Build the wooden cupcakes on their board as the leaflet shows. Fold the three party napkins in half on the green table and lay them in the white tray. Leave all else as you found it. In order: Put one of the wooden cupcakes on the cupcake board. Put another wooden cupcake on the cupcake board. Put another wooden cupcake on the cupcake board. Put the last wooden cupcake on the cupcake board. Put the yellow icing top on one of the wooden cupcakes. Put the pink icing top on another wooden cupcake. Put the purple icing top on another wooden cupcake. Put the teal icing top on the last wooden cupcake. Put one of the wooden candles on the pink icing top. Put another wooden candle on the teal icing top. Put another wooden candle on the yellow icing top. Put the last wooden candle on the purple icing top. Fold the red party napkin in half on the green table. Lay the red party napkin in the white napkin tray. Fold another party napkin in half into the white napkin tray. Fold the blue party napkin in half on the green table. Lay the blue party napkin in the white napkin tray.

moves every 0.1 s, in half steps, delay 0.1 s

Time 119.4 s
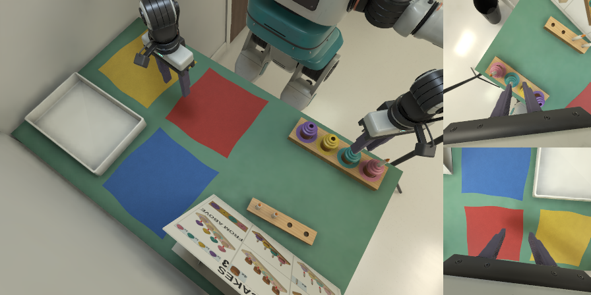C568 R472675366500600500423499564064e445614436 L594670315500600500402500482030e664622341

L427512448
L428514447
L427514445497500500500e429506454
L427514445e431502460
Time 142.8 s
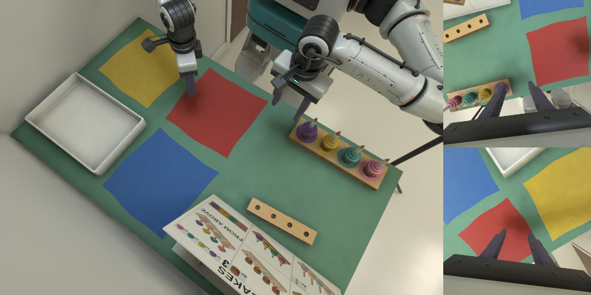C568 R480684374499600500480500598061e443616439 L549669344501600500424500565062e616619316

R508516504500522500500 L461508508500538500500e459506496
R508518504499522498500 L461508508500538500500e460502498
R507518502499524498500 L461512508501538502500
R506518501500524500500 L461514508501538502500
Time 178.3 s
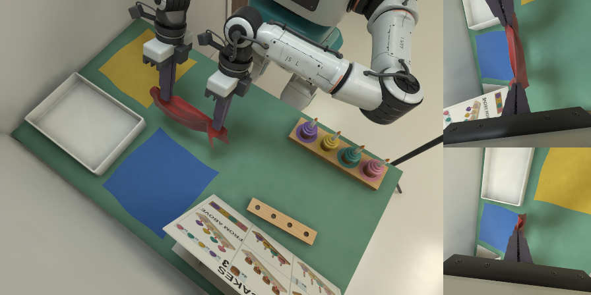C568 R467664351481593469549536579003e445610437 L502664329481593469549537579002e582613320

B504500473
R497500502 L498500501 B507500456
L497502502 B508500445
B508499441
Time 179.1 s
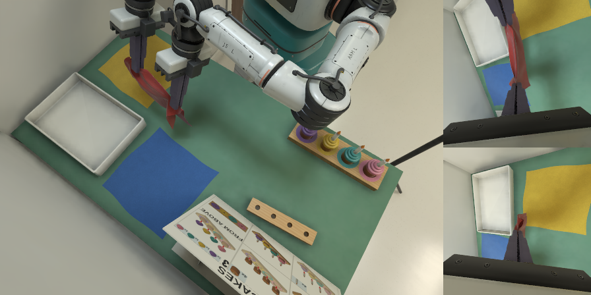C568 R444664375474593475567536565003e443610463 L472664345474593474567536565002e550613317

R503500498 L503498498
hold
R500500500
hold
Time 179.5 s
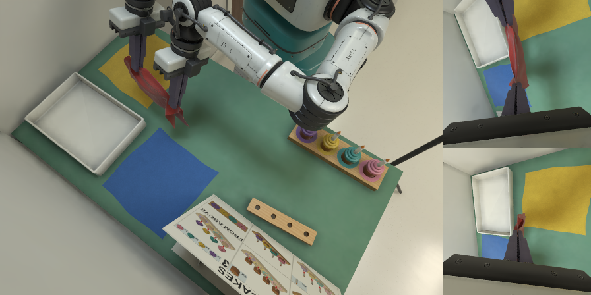C568 R444664375474593475567536565003e444610464 L473664345474593474567537565002e549613316

hold
hold
R500500500
hold
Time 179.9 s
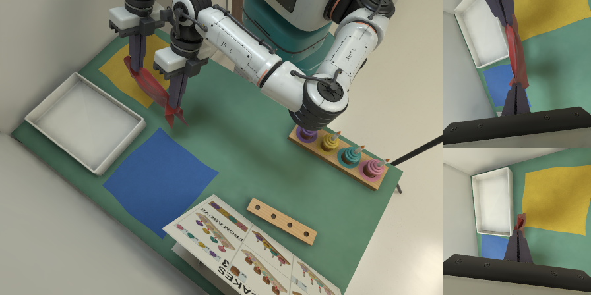C568 R444664375474593475567536565003e444610464 L472664345474593474567537565002e549613316

hold
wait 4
R496500498 L498500497
R492498496498500501500 L494500495
R488498491 L488500491500500503500
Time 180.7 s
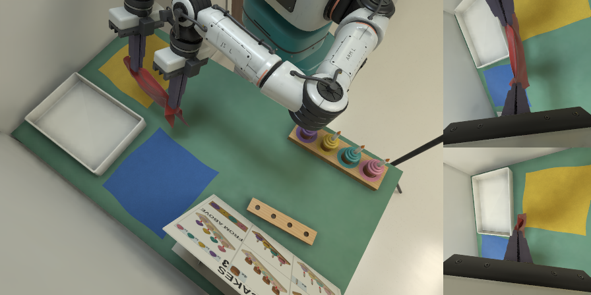C568 R443664375474593475567536565003e444610464 L472664345474593474567537564002e548613316

R480498488500500503500 L484498490
R472498481498498504500 L479498483498498504500
R467498477497498505500 L471498479498498504500
R459496474498498507500 L463496476498496507500
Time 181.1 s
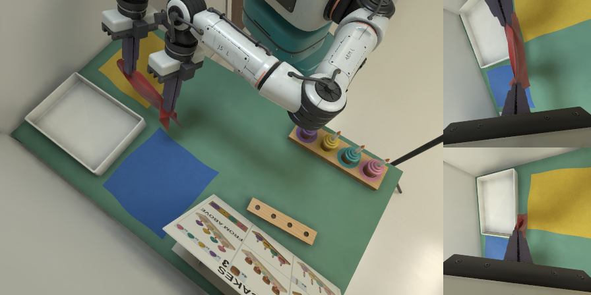C568 R438664371472592473566539565003e444610463 L468664342472592474566539565002e548613317

R452496471498496507500 L456496473498496507500
R447496468496496508500 L451496473496498508500
R441496467495496509500 L447496471495496509500
R439496467495496509500 L445496472495496509500
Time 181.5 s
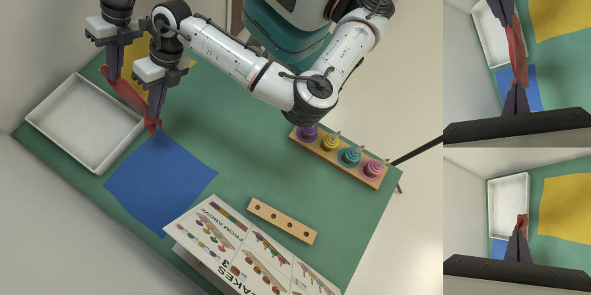C568 R428663365468590471562543566003e444611459 L458663336468590471562543565002e545614319

R435496469495498509500 L443498476495496509500
R435496472496498511500 L440498478495498509500
R433498476494496512500 L438498480493498511500e473496524
R434498480493496511500 L439498484493496511500
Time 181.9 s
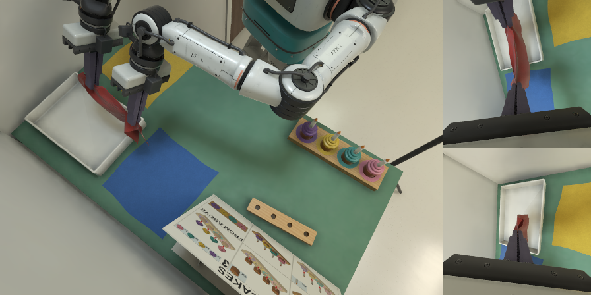C568 R414662358463587467557550566003e446612455 L445662331463587467557549565002e539615323

R432498485493498511500 L437498491493496511500
R430500489493498511500 L437502494493498511500
R431502493493498511500 L435502495491498512500
R431502493491498512500 L435502498491496512500
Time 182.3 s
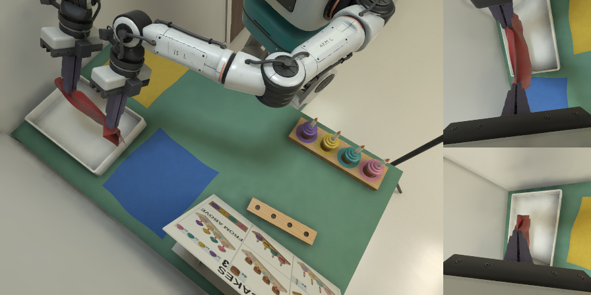C568 R399662355457582462552557564003e446614453 L431663329458582462552557564002e532615330

R431504493491498512500 L436504499491496512500
R435506492492498509500 L442506497493498511500
R443506492492498509500 L445506495492498509500
R451506493493498508500 L452506494492498509500
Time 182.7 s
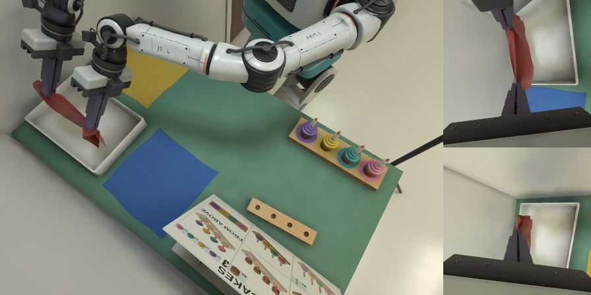C568 R385664353453577456546564562003e446618452 L418664328453577457546563562002e524617340

R458508495495500506500 L460506498493500508500
R467508493495500506500 L469506496495500506500
R474506495497500505500 L476506496
R482504496498500504500 L483504498497500502500
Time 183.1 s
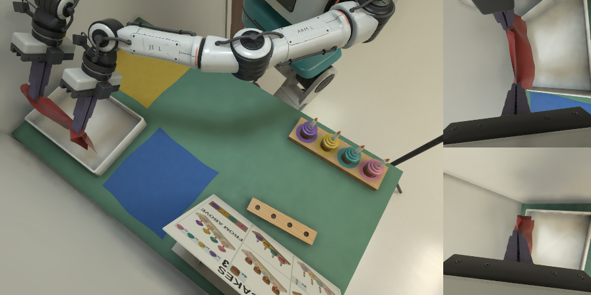C568 R377665352450573453543568560003e447620449 L411665327450573453543568559002e519619349

R490502497 L492502499497498502500
L496502498
hold
R498500501
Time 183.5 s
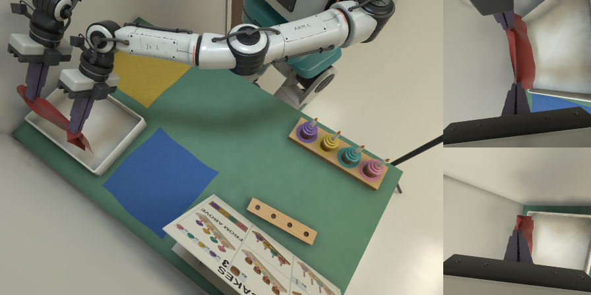C568 R374665351449572452542569559003e447621448 L408666327449571452542569559002e517620353

hold
hold
hold
hold
hold
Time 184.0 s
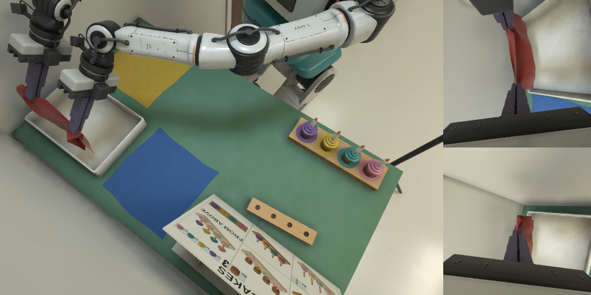C568 R374665351449572452542569559003e447621448 L408666327449571452542569559002e517620353

hold
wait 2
R500502500498500501500
R500506500 L502504499500502500500
R500512497500502500500 L503510498
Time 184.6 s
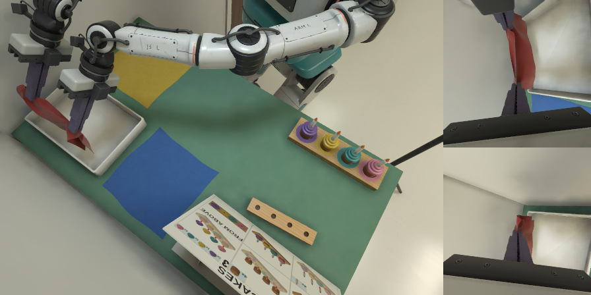C568 R374665351449571452542570559003e447621448 L408666327449571452542569559002e517620353

R502516496 L505516496
R503520495 L506522495502500499500
R505526496502500499500 L506526495
R505532496 L506530495502498499500
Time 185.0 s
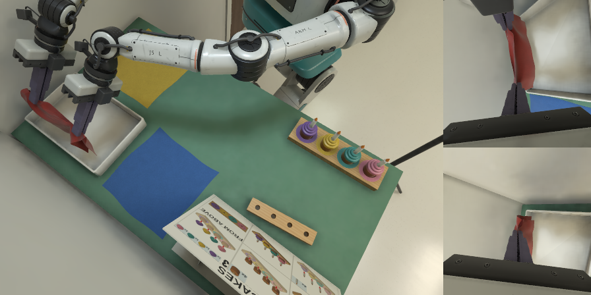C568 R375670350449571452542569558003e447623447 L409670326449572453543569559002e518622351

R506538498503500498500 L508536497503498498500
R507540502505500496500 L507540502503500498500
R509540508505500496500 L509540508505500496500
R512538516506500498500 L514538515506500495500e502506493
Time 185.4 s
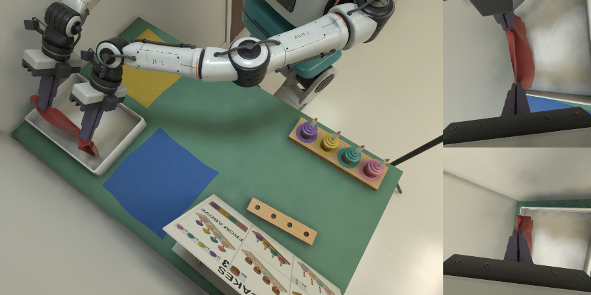C568 R377678350450574454544567560003e448626446 L410678326450574454543567560002e519626349

R516534523508500497500 L517532522506500495500e503504490
R518528526508500494500 L520528525508500494500
R519526528508500494500 L521528530508500494500
R519530531508500494500 L521528530508500494500
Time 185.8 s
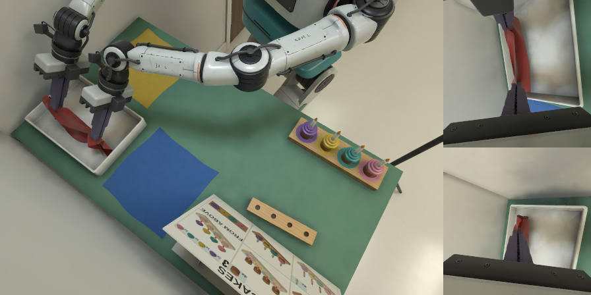C568 R380685355453578458546562564003e447628449 L414685331453578458546562564002e520628348

R521528530508500494500 L522528528508500494500
R519526528508500494500 L521528527508500494500
R519528528511500494500 L521528527509500493500
R517530525509500493500 L518528526511500494500
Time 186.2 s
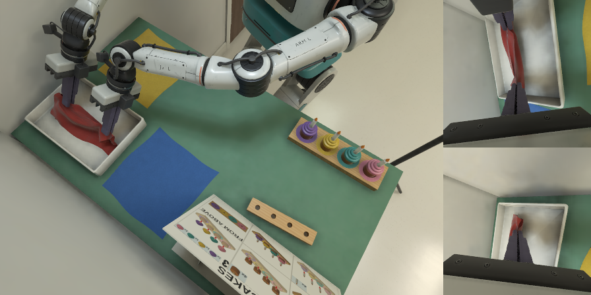C568 R385691361457582463548556567003e445629454 L419691338456582463549556567002e521630345

R516528523508500494500 L517528522508500494500
R513524520506500495500 L515526519506500495500
R511522517506500495500 L511520517506500495500
R509520511505500496500 L507518509
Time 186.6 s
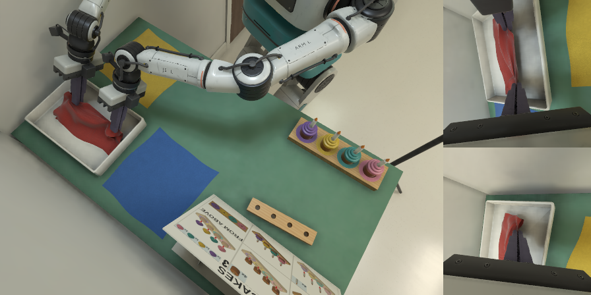C568 R388697366460586467550550570003e444630457 L422697342460586468551550570002e522633345

R505516506504500499500 L506516508503500498500
R504512505 L504512505
R501506502502500499500 L503506500502500499500
hold
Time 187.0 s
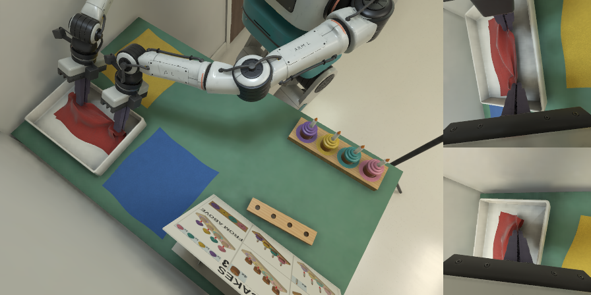C568 R389700368461587469551548572003e444631457 L423700344461587470551547572002e522634345

R500500500 L500500500
hold
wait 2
R500496503500500500528 L502496499500498500528
R501492504 L503494500
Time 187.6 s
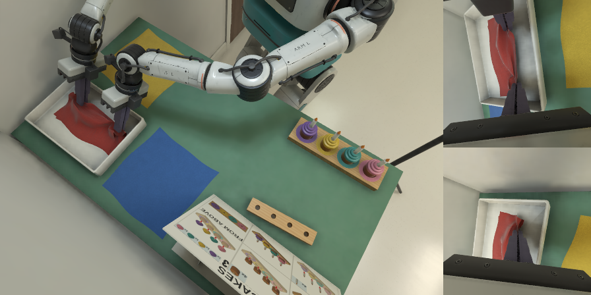C568 R389700368462587470551547572003e444632457 L423700344461587470551547572002e522634345

R500494503503502500500
R500498500 L500498500
R503500498500500500500
hold
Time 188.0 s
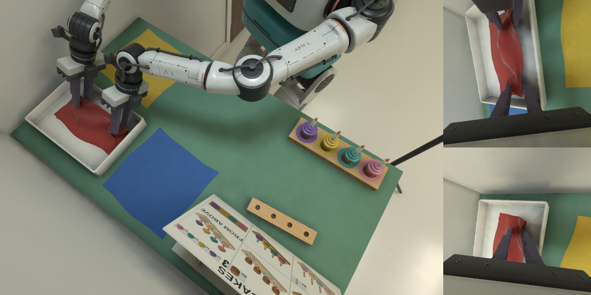C568 R389699368462588471552546572031e444631456 L423699344462587470551547572030e522634345

R501496502 L502494503
R505488503 L505488503
R511476507 L511476507
R515466509 L514466512502500499500e505476486
